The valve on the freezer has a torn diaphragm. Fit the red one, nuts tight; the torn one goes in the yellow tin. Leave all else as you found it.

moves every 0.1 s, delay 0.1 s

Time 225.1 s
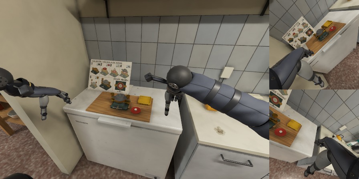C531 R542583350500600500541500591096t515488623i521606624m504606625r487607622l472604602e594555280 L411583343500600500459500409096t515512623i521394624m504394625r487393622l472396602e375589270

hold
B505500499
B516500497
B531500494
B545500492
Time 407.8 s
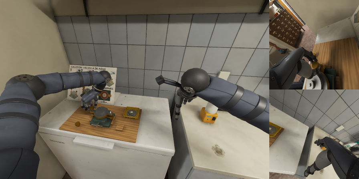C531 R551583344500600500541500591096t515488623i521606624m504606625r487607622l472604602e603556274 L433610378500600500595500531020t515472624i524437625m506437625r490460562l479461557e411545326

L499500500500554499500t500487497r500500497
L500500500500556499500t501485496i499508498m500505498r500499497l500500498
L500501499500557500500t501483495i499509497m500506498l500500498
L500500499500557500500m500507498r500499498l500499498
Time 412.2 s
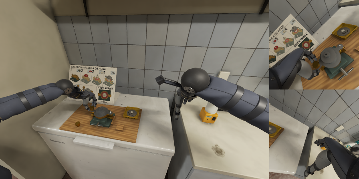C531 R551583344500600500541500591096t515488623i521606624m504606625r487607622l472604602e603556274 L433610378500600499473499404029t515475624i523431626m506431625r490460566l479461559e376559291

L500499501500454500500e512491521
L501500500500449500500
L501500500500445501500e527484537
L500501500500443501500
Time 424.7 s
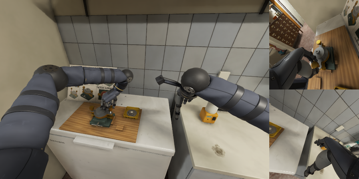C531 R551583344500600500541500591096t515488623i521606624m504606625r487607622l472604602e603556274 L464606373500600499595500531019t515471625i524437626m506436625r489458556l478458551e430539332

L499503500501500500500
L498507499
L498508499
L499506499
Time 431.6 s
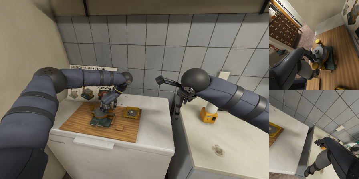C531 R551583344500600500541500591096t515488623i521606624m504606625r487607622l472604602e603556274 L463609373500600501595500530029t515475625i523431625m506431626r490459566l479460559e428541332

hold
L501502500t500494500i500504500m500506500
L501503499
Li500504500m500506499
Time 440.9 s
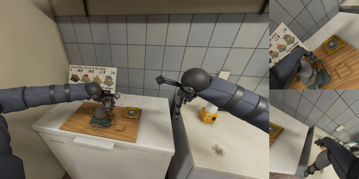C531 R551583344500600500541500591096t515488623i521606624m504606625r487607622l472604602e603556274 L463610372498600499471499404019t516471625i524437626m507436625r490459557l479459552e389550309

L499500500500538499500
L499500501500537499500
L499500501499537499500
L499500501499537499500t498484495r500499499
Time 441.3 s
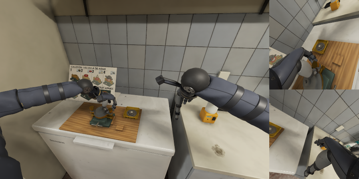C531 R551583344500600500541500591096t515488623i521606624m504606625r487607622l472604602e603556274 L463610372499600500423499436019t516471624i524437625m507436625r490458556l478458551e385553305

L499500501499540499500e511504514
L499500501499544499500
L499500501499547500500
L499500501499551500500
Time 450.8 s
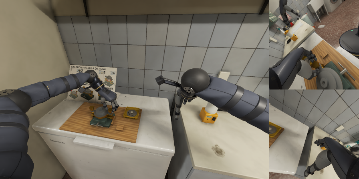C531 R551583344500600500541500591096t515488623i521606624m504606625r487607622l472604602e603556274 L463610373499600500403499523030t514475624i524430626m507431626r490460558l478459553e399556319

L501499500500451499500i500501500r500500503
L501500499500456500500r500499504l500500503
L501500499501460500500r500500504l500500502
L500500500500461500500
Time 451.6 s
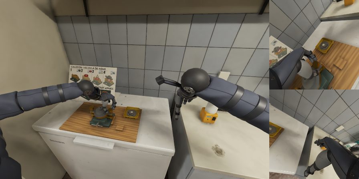C531 R551583344500600500541500591096t515488623i521606624m504606625r487607622l472604602e603556274 L463609372500600500450500413029t514475624i524431626m507430626r490460566l479461559e385555305

L501500501500454500500
L500500501500449500500
L500500500500445501500
L501500500499443501500
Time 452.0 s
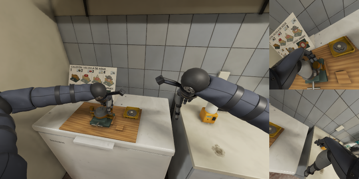C531 R551583344500600500541500591096t515488623i521606624m504606625r487607622l472604602e603556274 L463609373501600500519500402029t514475624i524431626m507430626r490460566l479461559e392553312

L501501500499443501500e545491533
L500500500499443501500
L500500500499443501500e546487524
L500501499499443500500e544478518
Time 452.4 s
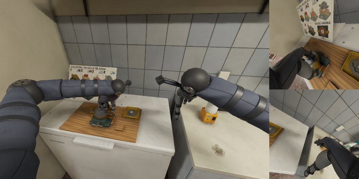C531 R551583344500600500541500591096t515488623i521606624m504606625r487607622l472604602e603556274 L463609373501600500586499448029t514475624i524431626m507430626r490460566l479461559e409550325

L500499500499445501500e541477513
L501499500499454501500e533482508
L501500500500465500500
L500500500500481500500
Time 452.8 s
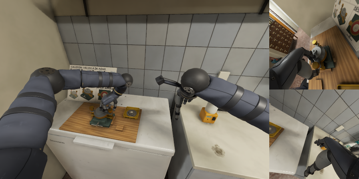C531 R551583344500600500541500591096t515488623i521606624m504606625r487607622l472604602e603556274 L463609373500600500598500519029t514475624i524431626m507430626r490460566l479461559e426542331

L499501499500494500500
hold
L500500500500500500500
hold
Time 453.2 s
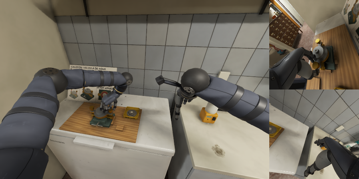C531 R551583344500600500541500591096t515488623i521606624m504606625r487607622l472604602e603556274 L463610373500600500595500530029t514475624i524431626m507430626r490460566l479461559e428542332

L500500500
Lt501496500i500506500m499506500
L500501500t501495500
L500502500i500507499m500506499
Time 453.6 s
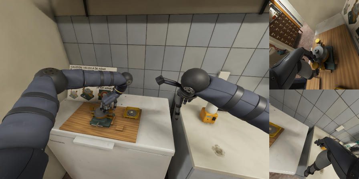C531 R551583344500600500541500591096t515488623i521606624m504606625r487607622l472604602e603556274 L463610373500600500595500530025t515474624i524434626m506433626r490460566l479461559e428542332

Lt500501500i500507500m500506500
Lt500496499i499503499m500503499
Lt501489497i499505498m500505497r500500498l500500499
L501501500500502500500t502481495i498506497m500507496r500500497l501500497
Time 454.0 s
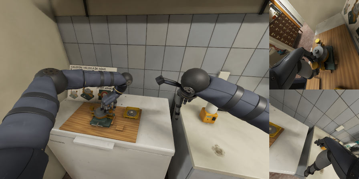C531 R551583344500600500541500591096t515488623i521606624m504606625r487607622l472604602e603556274 L463610373500600500595500530021t515474625i524438626m506437626r490460566l479461559e429542332

L501501500500510500500t502481495i499507498m500508497
L500500500500520500500i498508498r500500497e493493496
L499500500500533500500r500500497l501500498
L499501500500545500500t501484495l500500498
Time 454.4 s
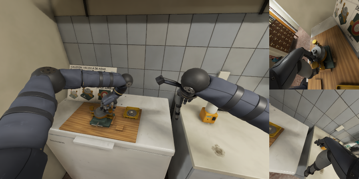C531 R551583344500600500541500591096t515488623i521606624m504606625r487607622l472604602e603556274 L463610373500600500600500509019t516472624i524438626m506436625r490460562l479461556e427541332

L499501500500552500500r500500497l500500498e469492486
L499501500500555499500t500485496m499507497l500500498
L500501499500556499500t500483495i499508497m499508497r500500497l500499498e455510479
L500501499500557500500l500499498
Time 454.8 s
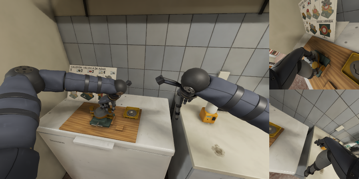C531 R551583344500600500541500591096t515488623i521606624m504606625r487607622l472604602e603556274 L463610373500600500577499437019t516472624i523438626m506437625r491460559l479461553e414538326

L499501500500557500500r499499498
L499500500500556500500l500499499
L499500499500553499500
L499501500500549499500t499483495r500499499l500499499
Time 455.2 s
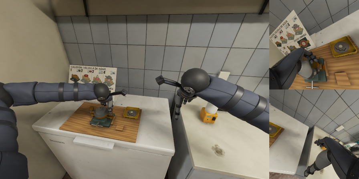C531 R551583344500600500541500591096t515488623i521606624m504606625r487607622l472604602e603556274 L463610373499600499505499400019t516472624i524438625m505437625r490459557l478459552e395546314

L498501500501544499500e479510478
L498500500500540499500
L499500501500537499500r500498499
L499501501500536499500
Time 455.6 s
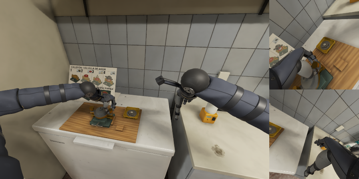C531 R551584344500600500541500591096t515488623i521606624m504606625r487607622l472604602e603556274 L463611372499600500443499418019t516471624i524438625m505437625r490458556l478458551e386551305

L498500501500536499500e502506503
L498500501499536499500
L499500502499538500500e510510514
L499500502499543500500
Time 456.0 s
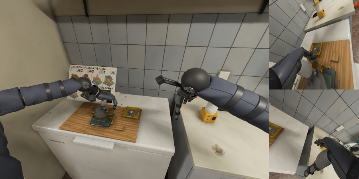C531 R551583344500600500541500591096t515488623i521606624m504606625r487607622l472604602e603556274 L463610373500600500409500459019t516471624i524437625m505437625r490457556l478458551e386552306

L499501501499547499500
L499501501499551499500
L499500501499555500500
L500500501499557500500
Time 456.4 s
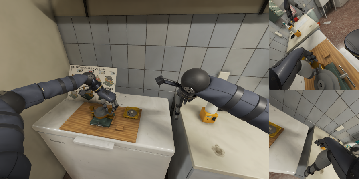C531 R551583344500600500541500591096t515488623i521606624m504606625r487607622l472604602e603556274 L463611373500600501404500529019t516471624i524437625m505436626r490457556l478458551e396555316

L500500501499555500500t498484495e548500531
L500500501499546500500
L500500501499535500500e533496517
L500500501499519500500
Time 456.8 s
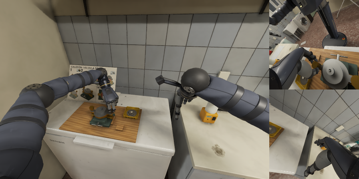C531 R551583344500600500541500591096t515488623i521606624m504606625r487607622l472604602e603556274 L463610373501600500449500586019t515471624i524437625m505436626r490457556l478458551e413555328

hold
L501500500500501501500
hold
hold
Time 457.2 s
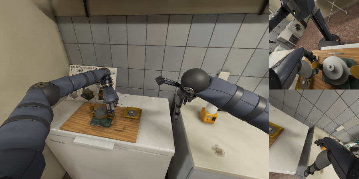C531 R551583344500600500541500591096t515488623i521606624m504606625r487607622l472604602e603556274 L463611373500600500459500591019t514471624i524437625m505436626r490457556l478458551e418555330

Lt500488497i499507498m501507497
L501499501500498500500t500496499i500502499m500502499
L500498501500490500500t500501500i500499500m500499500
L500497500500480500500t500502500i500498500m499498500
L500497500500467500500t500503500i499497500m500497500
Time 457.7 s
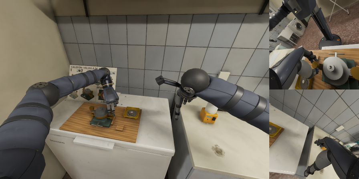C531 R551584344500600500541500591096t515488623i521606624m504606625r487607622l472604602e603556274 L463610373500600500453500588021t514472624i525436625m506435626r490457556l478458551e417555330

L500498500500455499500t500504500i499497500m500497500e461499477
L499499500500447499500t500502500
L499499499500444500500
L500500499500445500500i500499500r500501502l500501501
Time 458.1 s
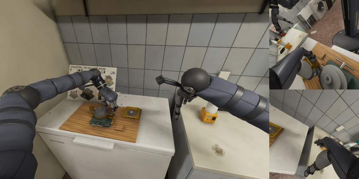C531 R551583344500600500541500591096t515488623i521606624m504606625r487607622l472604602e603556274 L463609373500600500411500545028t514475624i524432626m506431626r490457556l478458551e402554321

L500500499500447499500e468498469
L501499499500452499500r500502506l501502505
L501499499500458499500r500501504l501501504
L500500500500461500500t501500500m501500499
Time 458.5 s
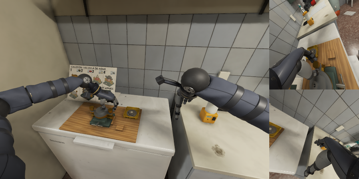C531 R551583344500600500541500591096t515488623i521606624m504606625r487607622l472604602e603556274 L463609373500600500405500470029t514475624i524432626m506431626r490458558l478460553e388554309

L500500500500461500500r500500502l500500502
L500500500500460500500
L500500500500460500500r500500502l500500502
L500500500500458500500r500500502l500500502
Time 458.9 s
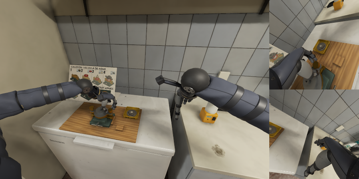C531 R551583344500600500541500591096t515488623i521606624m504606625r487607622l472604602e603556274 L463610373500600499437500422029t515475624i524431626m506431625r490459562l478461556e385555304

L501500501500455500500
L501500501500452500500r500500502l500500502
L501500501500447501500
L500500500500444501500r500501501l501500501
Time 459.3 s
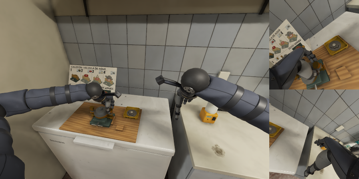C531 R551583344500600500541500591096t515488623i521606624m504606625r487607622l472604602e603556274 L463609373501600500497500400029t515475624i524431626m507431625r490459564l478461559e390554311

L500500501500443501500r500501501e544487534
L500500500499442501500
L500499500499442501500e546492527
L500501499498443501500e545483521
